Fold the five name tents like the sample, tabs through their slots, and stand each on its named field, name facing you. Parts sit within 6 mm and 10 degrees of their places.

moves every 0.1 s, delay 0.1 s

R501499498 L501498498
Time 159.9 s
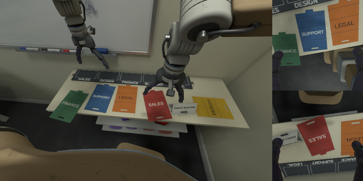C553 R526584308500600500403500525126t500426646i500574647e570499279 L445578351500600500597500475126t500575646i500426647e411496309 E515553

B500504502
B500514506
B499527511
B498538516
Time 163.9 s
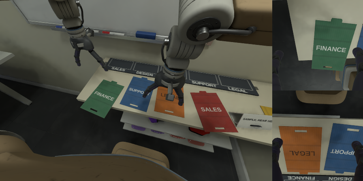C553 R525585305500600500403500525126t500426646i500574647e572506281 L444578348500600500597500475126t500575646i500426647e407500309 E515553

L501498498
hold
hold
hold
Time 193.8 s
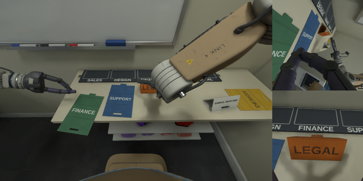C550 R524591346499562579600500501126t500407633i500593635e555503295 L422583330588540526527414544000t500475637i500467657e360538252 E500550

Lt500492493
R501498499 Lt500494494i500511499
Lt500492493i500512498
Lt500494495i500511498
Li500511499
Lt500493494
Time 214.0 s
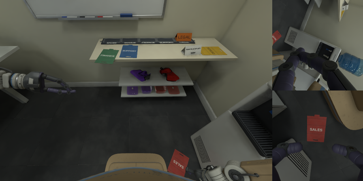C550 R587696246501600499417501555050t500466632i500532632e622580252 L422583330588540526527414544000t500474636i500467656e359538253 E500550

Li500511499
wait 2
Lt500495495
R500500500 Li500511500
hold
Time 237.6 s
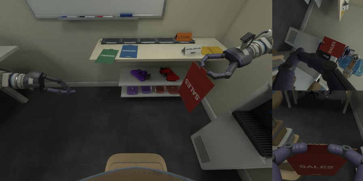C550 R565560330411544487486500599033t500475630i500524630e621520279 L422583330588541526527414544000t500474636i500466656e360548253 E500550

R496485504500503500500
R498492501 Lt500494495
Li500511499
hold
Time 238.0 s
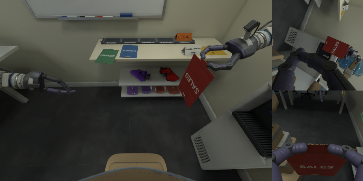C550 R563554333411544491490500600033t500475630i500524630e621519279 L422583330588541526527414544000t500474636i500466656e360548253 E500550

hold
Lt500494496i500512499
hold
R500499497
Lt500495495i500512499
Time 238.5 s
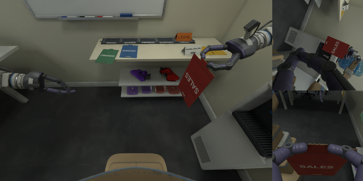C550 R563554333411544491490500600033t500475630i500524630e621519279 L422583330588541526527414544000t500473637i500466656e360548253 E500550

hold
hold
Lt500495494i500512500 B501500500
B503500500
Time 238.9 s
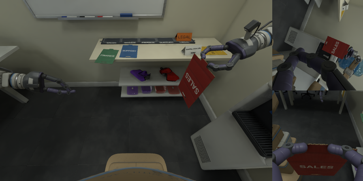C550 R563554332411544491490500600033t500475630i500524630e622519279 L422583330588541526527414544000t500473636i500466656e360548253 E500550

B507500500
Lt500494495i500514499 B511499500
Li500512499 B515499500
R501499499 Li500511499 B519499500
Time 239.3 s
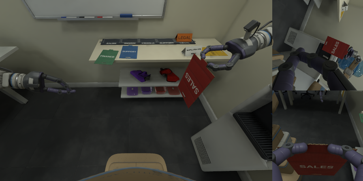C550 R563554333411544491490500600033t500475630i500524630e621519279 L422583330588541526527414544000t500474636i500467656e361548252 E500550

Lt500493494 B522499500
Lt500495496i500511499 B525498500
Lt500494496 B528498500
Lt500494495 B533498500
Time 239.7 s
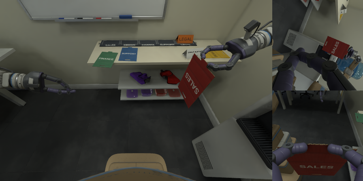C550 R563554332411544491490500600033t500475630i500524630e621519278 L422583330588541526527414544000t500474636i500466656e361548252 E500550

Lt500494495 B535498500
Li500512499 B537498500
B539498500
Lt500494496i500512498 B542497500
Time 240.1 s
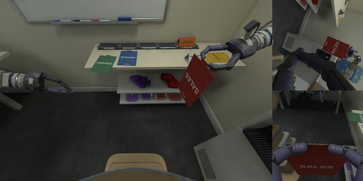C550 R563554332411544491490500600033t500475630i500524630e621519277 L422583330588541526527414544000t500473636i500466656e360548251 E500550

B543497500
Li500512499 B546497500
Lt500495495 B547497500
Lt500496495 B547497500
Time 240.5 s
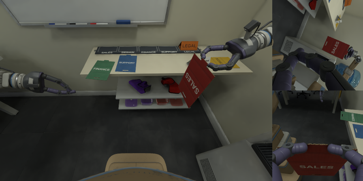C550 R563554332411544491490500600033t500475630i500524630e621519277 L422583330588541526527414544000t500472636i500465655e360548250 E500550

Li500513500 B548497500
B549497500
B549497499
B549497499
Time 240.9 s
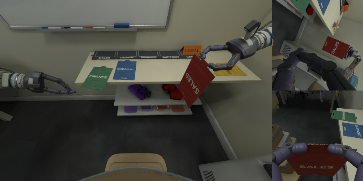C550 R563553332411544491490500600033t500475630i500524630e621519276 L422583330588541526527414544000t500473636i500466656e360548250 E500550

B547498500
Li500512499 B547498500
B545497500
B545497500
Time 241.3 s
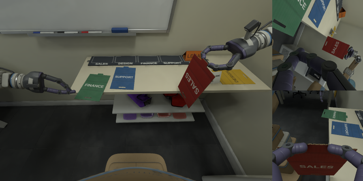C550 R563553332411544491490500600033t500475630i500524630e621519276 L422583330588541526527414544000t500473636i500466656e360547250 E500550

B543497500
Lt500494496 B540498500
B539498500
B535498500
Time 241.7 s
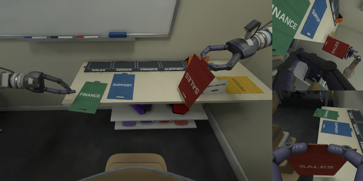C550 R563554332411544491490500600033t500475630i500524630e621519277 L422583329587541526527414544000t500473636i500466656e360547250 E500550

B534498500
Lt500495495 B531498500
B527498500
B523498500
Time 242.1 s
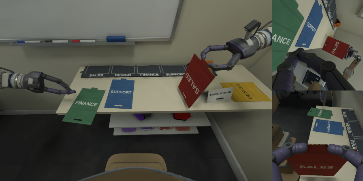C550 R563554332411544491490500599033t500475630i500524630e621519277 L422583329588541526527414544000t500473636i500466656e360547251 E500550

Lt500495494i500512500 B520499500
Lt500495495 B517499500
B513499500
Li500514498 B509500500
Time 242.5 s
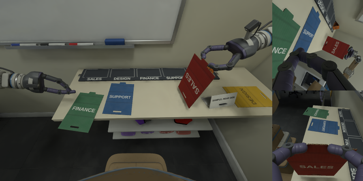C550 R563554332411544491490500599033t500475630i500524630e622519278 L422583329588541526527414544000t500473636i500466656e360547252 E500550

Li500512499 B505500500
hold
hold
R502505498
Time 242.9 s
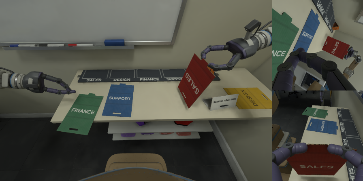C550 R563553332411544491490500600033t500475630i500524630e622519279 L422583329588541526527414544000t500473636i500466656e360547252 E500550

R504510499
R506512499
R503512498
R488509496500500498500 Li500512499
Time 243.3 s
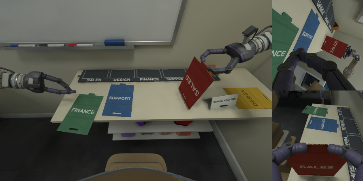C550 R565558332411544491490500600033t500475630i500524630e622520279 L422583330588541526527414544000t500473636i500466656e360548253 E500550

R472505495500500497500 Lt500494496
R464503495500500497500
R463502495501501496500 Lt500494495
R464503495501501493500 Li500512499
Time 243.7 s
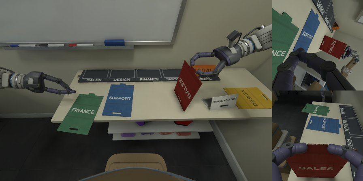C550 R553561331413548491490500599033t500475630i500524630e623527279 L422583330588541526527414544000t500473637i500466656e360548253 E500550

R465504495501500489500
R465506496502500487500
R464509495502500486500e481490517
R466511495502501486500
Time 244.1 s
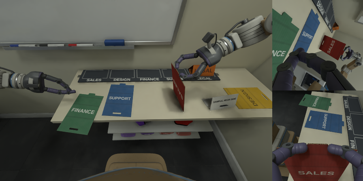C550 R538564330422562492490500599033t500475630i500524630e619528284 L422583330588541526527414544000t500473636i500466656e361548253 E500550

R468513495502501486500t500505498i500495499
R469516496502500486500
R470519496502500485500 Lt500495496
R474521496502500485500
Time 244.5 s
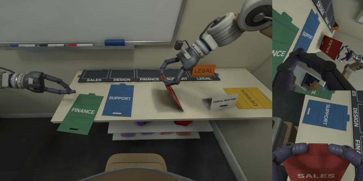C550 R524572328437577493490500599033t500476630i500525631e608524291 L422583330588541526527414544000t500473636i500466656e361548253 E500550

R479523496502500485500
R486526497502501485500 Lt500495495
R492528498502501485500
R494530498502500485500
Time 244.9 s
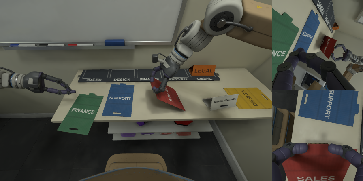C550 R516583327456590496490500600033t500476630i500525631e593521298 L422583330588541526527414544000t500473636i500466656e361547253 E500550

R494532498502500485500t500503499i500493497e462499508
R495533498502500486500
R496533498502500486500
R497534498501500487500
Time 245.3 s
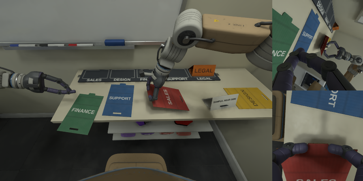C550 R514598327477597498490500599033t500475630i500525631e578521302 L422583330588541526527414544000t500473636i500466656e361547253 E500550

R497533498501500489500
R498527499502500492500t500502500i500498500
R500518499502500495500t500502501i500498502
R501508498t500502501i500497502
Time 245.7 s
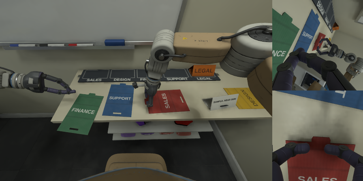C550 R513612327492600499490500599023t500479629i500518629e565527303 L422583330588541526527414544000t500473636i500466656e361547253 E500550

Rt500504501
R501499499t500504500i500496500 Lt500494496
Rt500504500i500495500 Li500512498
Rt500504500i500495500 Li500512499
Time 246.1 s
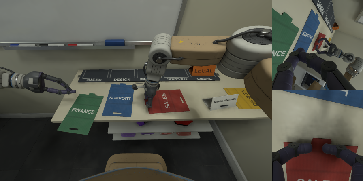C550 R513613327493600499490500599015t500483630i500515630e564528303 L422583330588541526527414544000t500473636i500466656e361547253 E500550

Ri500495500 Lt500495495
Rt500504500i500495500
Rt500504500i500495500
Rt500504500i500495500
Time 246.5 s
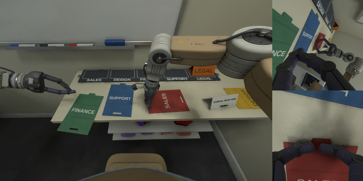C550 R513613327493600499490500599005t500488630i500509630e564528303 L422583330588541526527414544000t500472636i500465655e361547253 E500550

Rt500504500i500496500 Lt500495495i500512500
R501502499500500499500t500504500
R501509499500500498500t500502500i500501500
R501510499t500488500i500515500
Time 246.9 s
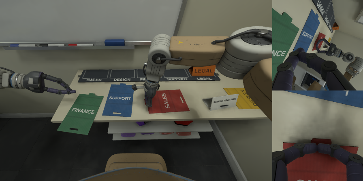C550 R513614327494600499490500600000t500492631i500506631e563528303 L422583330588541526527414544000t500473636i500465656e361547253 E500550

Rt500478500i500525500
Rt500476502i500525502
R501499498t500481502i500518502
Rt500486503i500508502 Li500512499
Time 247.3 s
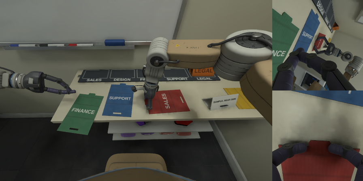C550 R513616327494600499490500599041t500471631i500529632e562530303 L422583330588541526527414544000t500473636i500466656e361547253 E500550

Rt500489502i500504501
R501496499i500503501 Lt500494496
R501489498i500504501
R500474498t500501501i500502501e498477497 Li500512499
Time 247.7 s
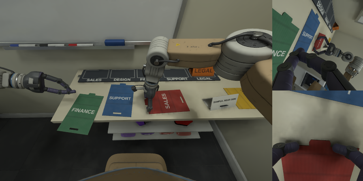C550 R513615327495600499490500599058t500459633i500534633e562530303 L422583330588541526527414544000t500473636i500466656e361548253 E500550

R500458499t500506500i500500501e497462494 Lt500495495
R501463499i500499500e495467493
R501482498t500504499e495485496
Re496498499 Lt500495495i500512500
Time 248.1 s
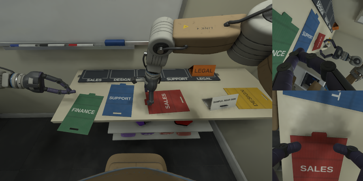C550 R513602327495600500490500599054t500464633i500535634e562517301 L422583330588540526527414544000t500473636i500466656e361547253 E500550

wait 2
Li500514498
R502499499 Li500513499
Li500512499
hold
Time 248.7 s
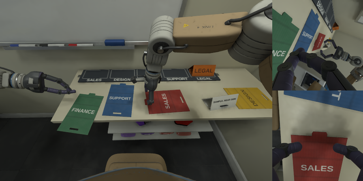C550 R513602327494600499490500599053t500465632i500534634e562516301 L422583330588541526527414544000t500473636i500466656e361548253 E500550

hold
R501498499t500500501
Rt500489505i500511505
Rt500466507i500534508
Rt500449499i500556500 Li500512499
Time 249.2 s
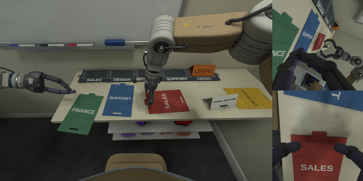C550 R513601327494600499490500599065t500459636i500540637e562516301 L422583330588541526527414544000t500473636i500466656e361548253 E500550

Rt500449489i500551492 Lt500494496
Rt500468488i500536487
Rt500484491
Lt500495495i500512499
